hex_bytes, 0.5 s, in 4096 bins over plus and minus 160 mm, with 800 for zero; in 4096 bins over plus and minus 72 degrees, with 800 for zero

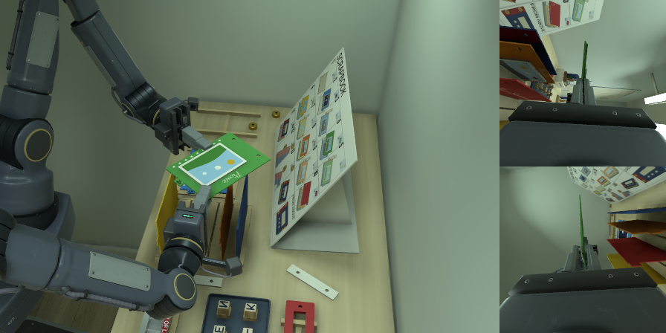R -70 750 767, 20 0 98, 0 100 0, 15. L -78 750 910, 69 0 -72, 0 -100 0, 1. Base. Camera 966, 1 66 75, 100 -2 0

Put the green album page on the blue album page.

8028065D8800800800DC49188055EF8128FB7FAFFF800800800
